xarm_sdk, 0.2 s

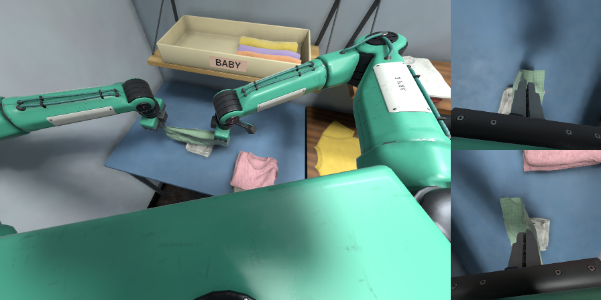R 480 -65 187, 27 5 -96, -90 37 -24, 2. L 574 179 189, 29 6 -96, 90 -37 25, 2. Base. Camera 121 -12 686, 49 -9 -87, -18 -98 0
right.set_servo_cartesian([479.7, -65.2, 186.9, -166.2, 8.4, -110.4])
right.set_gripper_position(14)
left.set_servo_cartesian([573.9, 178.5, 188.8, 165.5, -8.9, 69.9])
left.set_gripper_position(16)
base.move(0.0, 0.0, 0.0)

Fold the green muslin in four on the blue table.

right.set_servo_cartesian([467.0, -59.0, 168.8, -169.9, 8.5, -110.5])
right.set_gripper_position(22)
left.set_servo_cartesian([558.9, 186.5, 169.4, 169.3, -9.2, 69.8])
left.set_gripper_position(19)
